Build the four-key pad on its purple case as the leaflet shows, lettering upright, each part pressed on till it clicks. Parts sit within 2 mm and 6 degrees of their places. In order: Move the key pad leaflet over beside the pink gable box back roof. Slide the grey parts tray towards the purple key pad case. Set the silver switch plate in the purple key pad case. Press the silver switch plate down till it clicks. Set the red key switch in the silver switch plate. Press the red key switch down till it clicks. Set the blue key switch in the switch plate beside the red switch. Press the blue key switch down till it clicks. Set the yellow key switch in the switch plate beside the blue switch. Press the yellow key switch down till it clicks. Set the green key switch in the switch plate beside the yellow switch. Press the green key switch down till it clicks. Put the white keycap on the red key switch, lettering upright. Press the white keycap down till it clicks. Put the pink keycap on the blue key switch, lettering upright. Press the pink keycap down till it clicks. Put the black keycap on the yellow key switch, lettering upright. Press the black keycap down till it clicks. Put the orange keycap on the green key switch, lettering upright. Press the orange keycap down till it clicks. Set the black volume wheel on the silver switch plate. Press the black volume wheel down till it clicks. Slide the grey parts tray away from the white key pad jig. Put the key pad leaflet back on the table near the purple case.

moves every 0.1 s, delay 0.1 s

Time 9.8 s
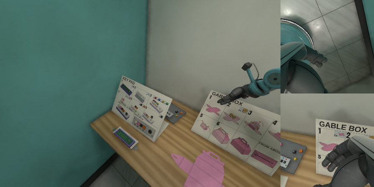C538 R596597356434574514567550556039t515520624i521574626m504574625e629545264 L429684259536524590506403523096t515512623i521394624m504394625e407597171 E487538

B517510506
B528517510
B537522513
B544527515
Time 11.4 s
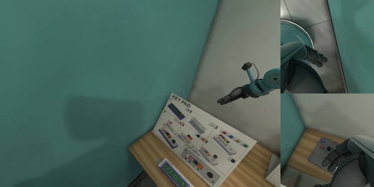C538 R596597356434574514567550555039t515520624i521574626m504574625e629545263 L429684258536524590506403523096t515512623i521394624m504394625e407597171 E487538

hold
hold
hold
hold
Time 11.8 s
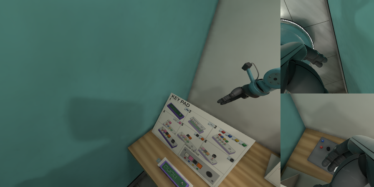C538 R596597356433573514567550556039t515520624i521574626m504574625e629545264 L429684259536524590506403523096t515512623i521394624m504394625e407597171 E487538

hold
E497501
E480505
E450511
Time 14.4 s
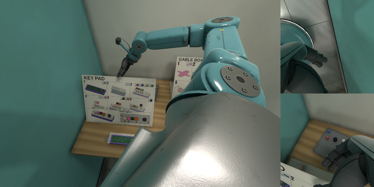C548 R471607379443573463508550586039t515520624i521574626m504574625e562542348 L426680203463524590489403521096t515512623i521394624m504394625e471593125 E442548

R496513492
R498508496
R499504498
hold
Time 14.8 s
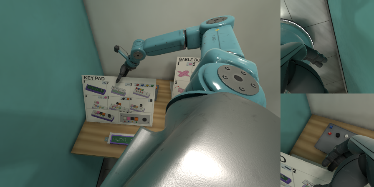C548 R469613375443573463508550586039t515520624i521574626m504574625e560542349 L426680203463524590489403521096t515512623i521394624m504394625e471593125 E442548

hold
hold
Rt500505500i500494500m500495500
hold
Rt500505500i500494500m500495500
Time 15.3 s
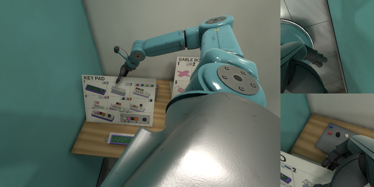C548 R469613375443573463508550586034t515522624i521571626m504571626e560542349 L426680203463524590489403521096t515512623i521394624m504394625e471593125 E442548

Rt500504500i500494500m500495500
Rt500504500i500494500m500495500
Rt500504500i500494500m500494500
Rt500504500i500494500m500494500
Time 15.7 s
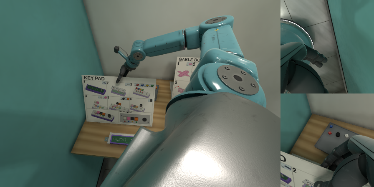C548 R469613375443573463508550586022t515527624i521563626m504565626e560542349 L426680203463524590489403521096t515512623i521394624m504394625e471593125 E442548

Rt500504500i500494500m500494500
Rt500505500i500493500m500494500
Rt500505500i500493500m500494500
Rt500505500i500494500m500494500
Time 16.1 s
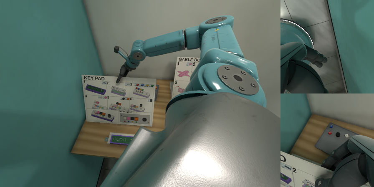C548 R469613375443573463508550586009t515532624i521556626m504558626e560542349 L426680203463524590489403521096t515512623i521394624m504394625e471593125 E442548

Rt500505500i500496499m500494500
Rt500505500i500497499
hold
Rt501514495i499488496m500495497
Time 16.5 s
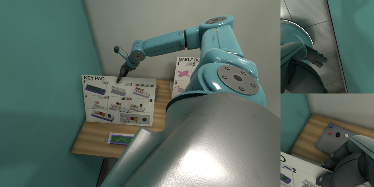C548 R469613375443573463508550586000t515537625i521552626m504552626e560542349 L426680203463524590489403521096t515512623i521394624m504394625e471593125 E442548

Rt503528487i497478490m501490494
Rt505538478i496471484m501486491
hold
R500498499t505538479i496471484m500485492
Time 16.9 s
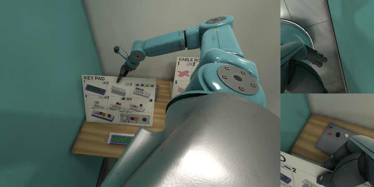C548 R469614375443573463508550586000t515539624i522550626m505551625e560542349 L426680203463524590489403521096t515512623i521394624m504394625e471593125 E442548

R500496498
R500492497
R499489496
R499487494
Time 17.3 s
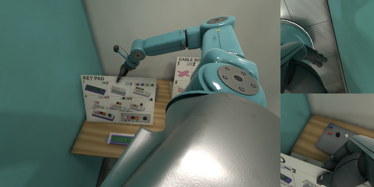C548 R469611374443574463508550586000t515539624i521549625m505551626e560542349 L426680203463524590489403521096t515512623i521394624m504394625e471593125 E442548

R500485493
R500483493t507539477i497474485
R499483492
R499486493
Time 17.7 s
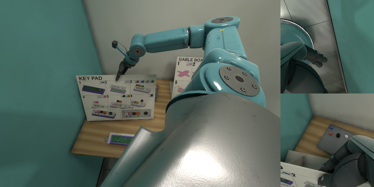C548 R468605371443574463508549587000t511538624i521547625m505551626e562542348 L426680203463524590489403521096t515512623i521394624m504394625e471593125 E442548

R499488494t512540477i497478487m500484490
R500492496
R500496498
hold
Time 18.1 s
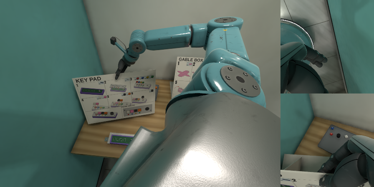C548 R468601369443574463508550587000t509538624i521546624m505552626e564541347 L426680203463524590489403521096t515512623i521394624m504394625e471593125 E442548

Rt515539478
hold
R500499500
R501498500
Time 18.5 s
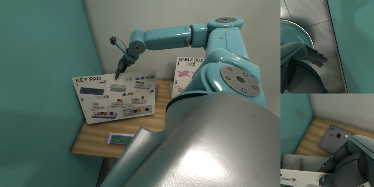C548 R468601369443573463508550586000t510538624i521546624m504552626e564541347 L426680203463524590489403521096t515512623i521394624m504394625e471593125 E442548

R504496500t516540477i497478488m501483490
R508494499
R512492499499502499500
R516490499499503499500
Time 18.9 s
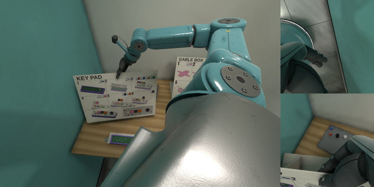C548 R470599369443574463508550586000t510538624i521547624m504552626e566542346 L426680203463524590489403521096t515512623i521394624m504394625e471593125 E442548

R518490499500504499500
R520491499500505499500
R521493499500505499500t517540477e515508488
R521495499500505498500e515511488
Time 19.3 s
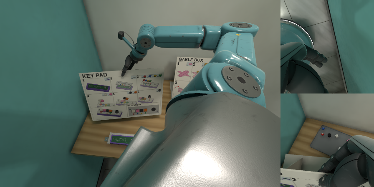C548 R478595369442574467515549586000t510538624i521547624m504552626e572543342 L426680203463524590489403521096t515512623i521394624m504394625e471593125 E442548

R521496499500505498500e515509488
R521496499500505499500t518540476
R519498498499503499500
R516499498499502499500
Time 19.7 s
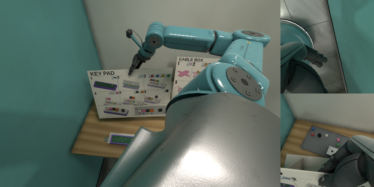C548 R487594368441576472522549584000t511538624i521547624m504552626e579547337 L426680203463524590489403521096t515512623i521394624m504394625e471593125 E442548

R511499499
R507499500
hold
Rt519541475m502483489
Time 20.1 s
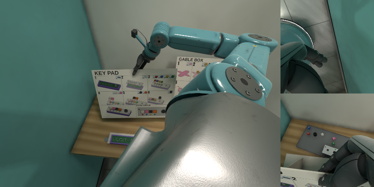C548 R492594368441576472523549584000t511538624i521547624m504552626e582548333 L426680203463524590489403521096t515512623i521394624m504394625e471593125 E442548

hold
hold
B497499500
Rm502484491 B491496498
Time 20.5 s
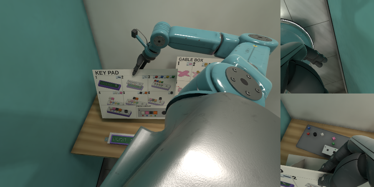C548 R492594368441576472523549584000t512538624i521547625m503551625e582548333 L426680203463524590489403521096t515512623i521394624m504394625e472593125 E442548

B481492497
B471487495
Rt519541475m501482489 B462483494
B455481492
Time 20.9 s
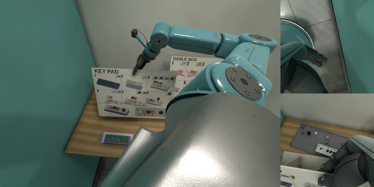C548 R492594368441576472524549584000t512538624i521547625m505552626e580548334 L427680203463524590489403521096t515512623i521394624m504394625e470593125 E442548

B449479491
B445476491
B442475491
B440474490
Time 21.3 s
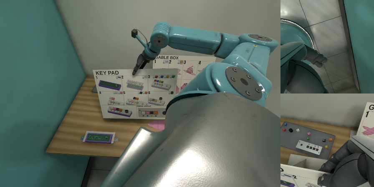C548 R492594368441576472524549584000t513538624i521547625m504551626e579548334 L426680203463524590489403521096t515512623i521394624m504394625e468593126 E442548

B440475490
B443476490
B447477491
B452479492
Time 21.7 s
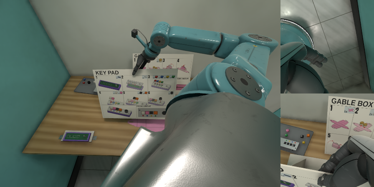C548 R491594368441576472523549584000t513538624i521547625m504551626e578548334 L426680203463524590489403521096t515512623i521394624m504394625e468593126 E442548

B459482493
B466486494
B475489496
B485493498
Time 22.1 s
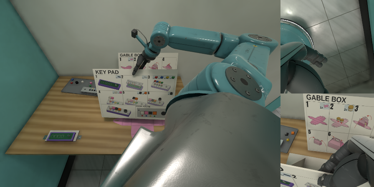C548 R491594368441576472523549584000t513538624i521547625m504551626e580548334 L426680203463524590489403521096t515512623i521394624m504394625e470593125 E442548

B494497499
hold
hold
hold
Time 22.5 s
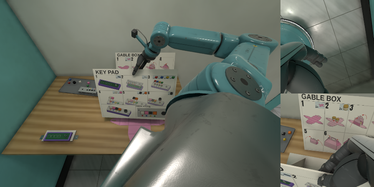C548 R492594368441576472523549584000t513538624i521547625m504551626e583548333 L426680203463524590489403521096t515512623i521394624m504394625e472593125 E442548

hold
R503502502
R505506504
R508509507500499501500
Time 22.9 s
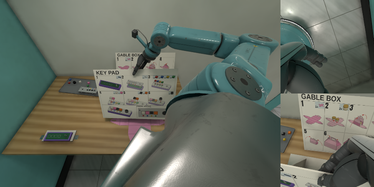C548 R492595369441576472523549584000t513538624i521547625m504551626e583548333 L426680203463524590489403521096t515512623i521394624m504394625e472593125 E442548

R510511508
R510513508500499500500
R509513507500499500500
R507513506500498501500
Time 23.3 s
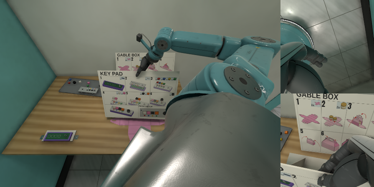C548 R496600372441575471522549584000t513538624i521548625m504551626e584549331 L426680203463524590489403521096t515512623i521394624m504394625e471593125 E442548

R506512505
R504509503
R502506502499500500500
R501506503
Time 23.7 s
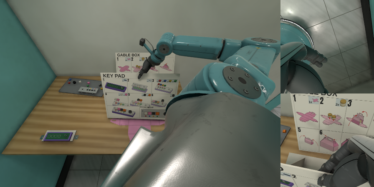C548 R498605374441575470520549585000t513538624i521547625m504551626e585549330 L426680203463524590489403521096t515512623i521394624m504394625e471593125 E442548

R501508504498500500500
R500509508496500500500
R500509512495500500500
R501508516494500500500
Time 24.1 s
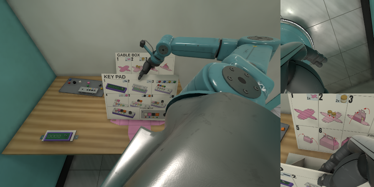C548 R498608376441573467520553583000t513538624i521547625m504551626e584549332 L426680203463524590489403521096t515512623i521394624m504394625e471593125 E442548

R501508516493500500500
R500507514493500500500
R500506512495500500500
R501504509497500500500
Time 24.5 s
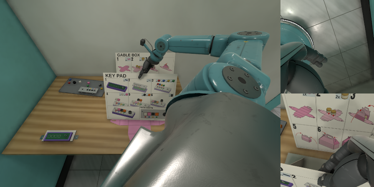C548 R499612382440570460519561577000t513538624i521547625m504551626e579547336 L426680203463524590489403521096t515512623i521394624m504394625e471593125 E442548

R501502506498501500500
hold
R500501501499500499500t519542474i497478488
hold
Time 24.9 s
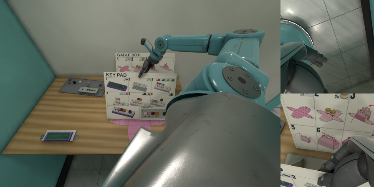C548 R499612385440568459519562576000t513538624i521547625m504551626e577546338 L426680203463524590489403521096t515512623i521394624m504394625e471593125 E442548

hold
R500502500500500500500t515532484i498484492m501486492
Rt506512497i499494498m500495498
Rt500499500i500501500m499500500
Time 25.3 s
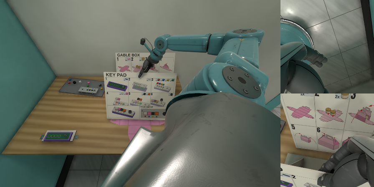C548 R499612385440568458519563576000t513537624i521547625m505551626e577546339 L426680203463524590489403521096t515512623i521394624m504394625e471593125 E442548

R500501500t500499500m499502500
Rt501500499i500503501m500503500
Rt502500499i500504501m500503500
Rt502497499i500510501m500507500
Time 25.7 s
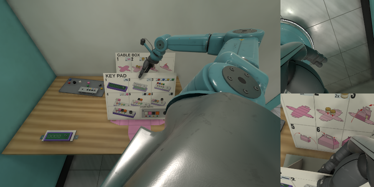C548 R499613384440569458519563575002t511533625i521547625m504554626e577546339 L426680203463524590489403521096t515512623i521394624m504394625e471593125 E442548

Rt503491500i501520501m500511500
Rt503488500i500520501m500511500
Rt502494500i500512500
Rt501500500
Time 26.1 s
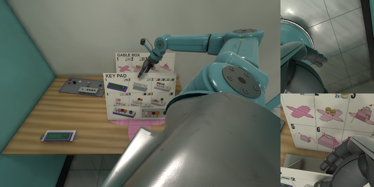C548 R499613384440569458519563575027t515524624i521566626m504565626e577546339 L426680203463524590489403521096t515512623i521394624m504394625e472593125 E442548

Rt500504500i500499499
Rt500503500
R500495503
R500489506e499504500
R500483509
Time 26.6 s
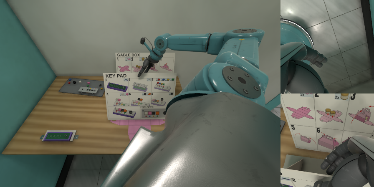C548 R499611385440568458519563575025t515527624i521566625m504567626e577546339 L426680203463524590489403521096t515512623i521394624m504394625e471593125 E442548

R500480512
R500477514
R500476514
R501479512
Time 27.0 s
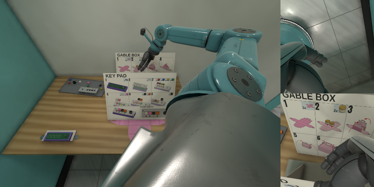C548 R499602391440569458519563576025t515527624i521566625m504567626e575546340 L426680203463524590489403521096t515512623i521394624m504394625e471593125 E442548

R501484509
R500491505
hold
hold
